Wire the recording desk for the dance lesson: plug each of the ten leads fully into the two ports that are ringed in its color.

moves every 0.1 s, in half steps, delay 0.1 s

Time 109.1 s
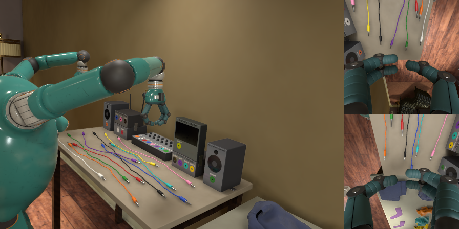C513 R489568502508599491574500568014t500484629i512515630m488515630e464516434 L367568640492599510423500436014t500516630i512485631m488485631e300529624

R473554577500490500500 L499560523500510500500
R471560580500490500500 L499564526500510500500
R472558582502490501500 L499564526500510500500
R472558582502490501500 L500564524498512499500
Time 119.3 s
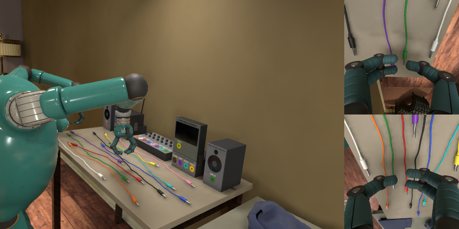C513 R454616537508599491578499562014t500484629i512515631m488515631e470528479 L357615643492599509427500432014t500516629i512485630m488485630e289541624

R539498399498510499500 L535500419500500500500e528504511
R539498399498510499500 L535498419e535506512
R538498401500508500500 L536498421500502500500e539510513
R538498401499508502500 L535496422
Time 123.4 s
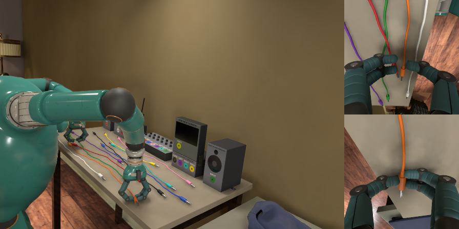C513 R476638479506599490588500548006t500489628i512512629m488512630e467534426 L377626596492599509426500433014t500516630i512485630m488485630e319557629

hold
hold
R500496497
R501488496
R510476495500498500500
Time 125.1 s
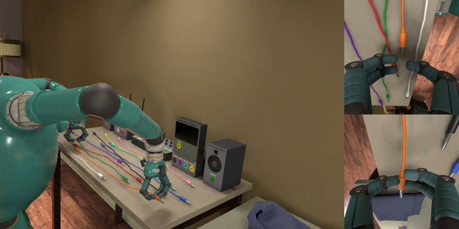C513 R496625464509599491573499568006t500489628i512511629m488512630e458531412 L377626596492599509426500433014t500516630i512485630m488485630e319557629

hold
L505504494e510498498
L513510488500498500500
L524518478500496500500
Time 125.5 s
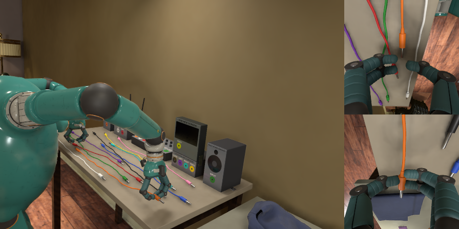C513 R496625464509599491573499568006t500489628i512511629m488512630e458531412 L378627595492599509426500433014t500516630i512485630m488485630e319557629

L529526469500494500500
L526530472500496500500
L518534482
L509532489
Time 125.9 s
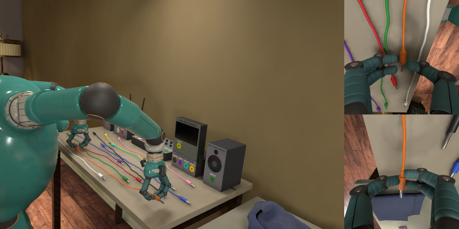C513 R496625464509599491573499568006t500489628i512511629m488512630e458531412 L383632589491599509428500431014t500516630i512485630m488485630e328562628

R500500500 L501526496
L500518500
L500510500
hold
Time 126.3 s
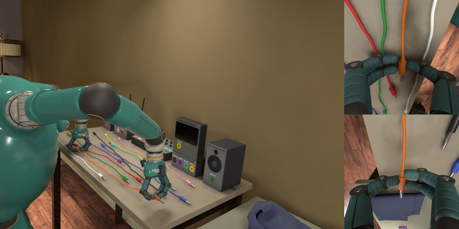C513 R496625464509599491573499568006t500489628i512511629m488512630e458530412 L384637588491599509428500430014t500516630i512485630m488486630e330566627

L500504500i500500501
hold
Li500499502m500499501
hold
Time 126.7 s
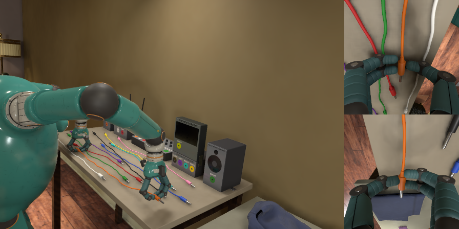C513 R496625464509599491573499568006t500489628i512511629m488512630e458530412 L384637588492599509428500430013t500516630i512486630m488486630e330566627

Lt500497500i500501502m500501501
Lt500495500i500504501m500504501
Lt500495500
Lt500500499i500504501m500499500
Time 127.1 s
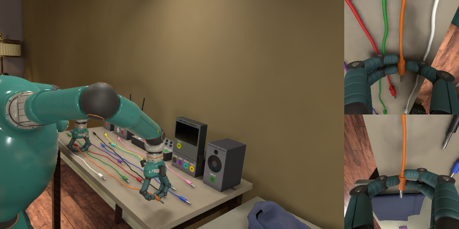C513 R496625464509599491573499568006t500489628i512511629m488512630e458531412 L384637589492599509428501430009t500514630i512487630m488487631e329566627

Lt500499499i500501500m500502499
Lt500491494i500506497m500508496
Lt500485490i500511494m500513493
Lt500482488i500513492m500515491
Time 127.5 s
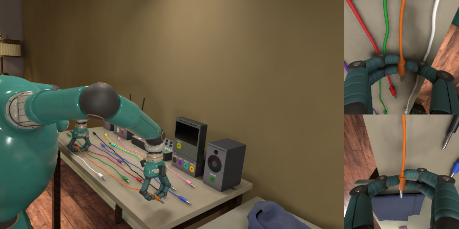C513 R496625464509599491573499568006t500489628i512511629m488512630e458531412 L384637589492599509428501430007t500512629i512489630m488488631e329566627

Lt500484489m500515491
Li500513493
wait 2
R500494500 L500496497
R500486500 L504486493
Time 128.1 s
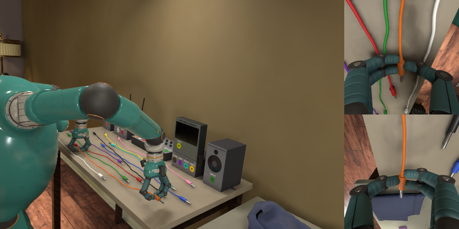C513 R496625464509599491573499568006t500489628i512511629m488512630e458531412 L384637589492599509428501430005t500511629i512489630m488488630e330566627

R502474501 L509470489
R500464500 L516454487
R500454500500500503500 L516438487501500498500
R500448500 L515426489
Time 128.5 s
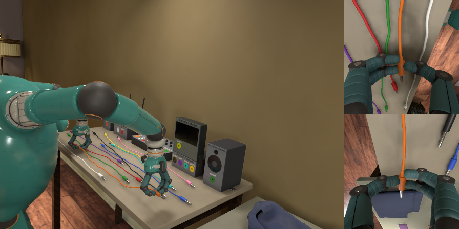C513 R497621464509599491573499568006t500489628i512511629m488512630e456530411 L385633587491599509428500430005t500511629i512489630m488488630e332563627

R500444500 L510416495e514448502
R500446500 L505412497e509442502
R500452500 L501416498
R500458500 L500426500
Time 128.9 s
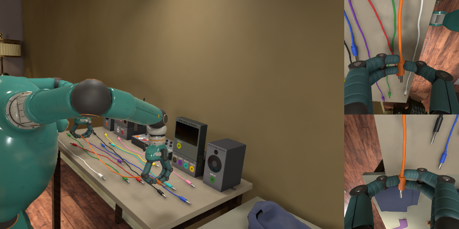C513 R497608464508599492573500568006t500489628i512511629m488512630e454528408 L388614585492599509428501431005t500511629i512489630m488488630e335553628

R500470500 L500448503
R502482501 L502468501
L500486500
hold
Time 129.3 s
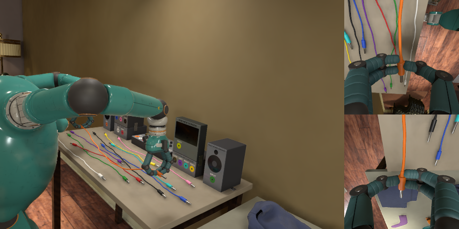C513 R497601464508599492573500568006t500489628i512511629m488512630e452527407 L388602585492599509428501431005t500511629i512489630m488488630e335546627

hold
B500501500
B501505500
R500500500 B503513500
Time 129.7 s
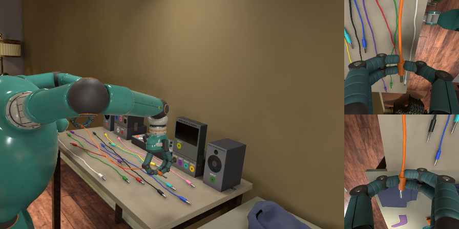C513 R497601464508599491573500568006t500489628i512511629m488512630e452527407 L388601585492599509428501430005t500511629i512489630m488488630e335546627

B505520500
R496498505498500499500 B505521500
R497498503 B504516500
B502508500
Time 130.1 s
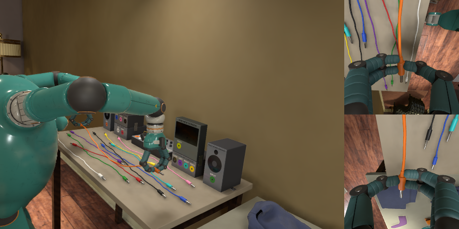C513 R493601471508599491573500568006t500489628i512511629m488512630e449527413 L385601591492599509428501431005t500511629i512489630m488488630e332546634

hold
hold
hold
hold
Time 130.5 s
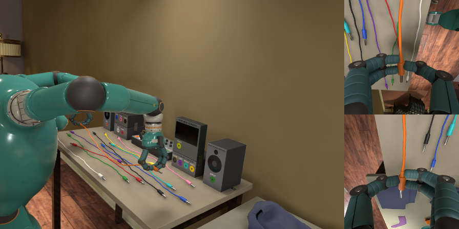C513 R493601472508599491573500568006t500489628i512511629m488512630e448527415 L384601593492599509428501431005t500511629i512489630m488488630e331546636

hold
hold
hold
hold
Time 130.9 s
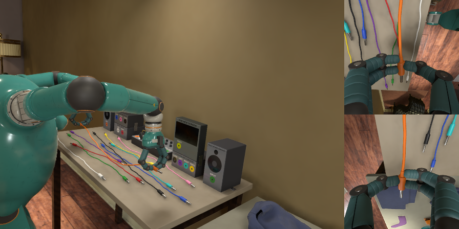C513 R492601472508599491573500568006t500489628i512511629m488512630e448527415 L384601593492599509428501431005t500511629i512489630m488488630e331546636

hold
hold
R498498509503502500500 L499498504500502500500
R497496519507504501500 L499496510499506502500
